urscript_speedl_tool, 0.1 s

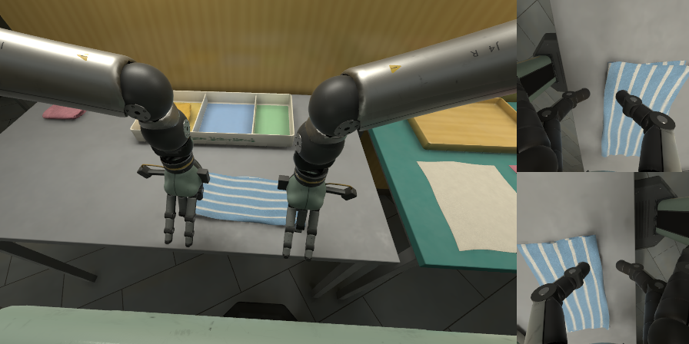R 97 478 239, -1 100 -7, -15 -7 -99, 35, tips 0 -27 145, 23 101 131, 0 26 147, -23 102 129. L -158 477 269, 0 100 -7, 14 7 99, 34, tips 0 27 145, 23 -103 129, 0 -25 146, -23 -102 129. Base. Head 3 52. Camera 559, 0 79 61, 100 0 0

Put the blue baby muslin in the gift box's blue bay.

speedl(in_tool([-0.026, -0.007, 0.003, 0.08, 0.00, 0.39]), a=5) # right
rq_move(184) # right
set_thumb([0.000, 0.000, 0.000]) # right
set_index([0.000, 0.000, 0.000]) # right
set_middle([0.000, 0.000, 0.000]) # right
set_ring([0.000, 0.000, 0.000]) # right
speedl(in_tool([-0.025, 0.040, -0.005, 0.00, -0.02, 0.38]), a=5) # left
rq_move(186) # left
set_thumb([0.000, 0.000, 0.000]) # left
set_index([0.000, 0.000, 0.000]) # left
set_middle([0.000, 0.000, 0.000]) # left
set_ring([0.000, 0.000, 0.000]) # left
set_base([0.000, 0.000, 0.00])
set_head([0.00, 0.00])
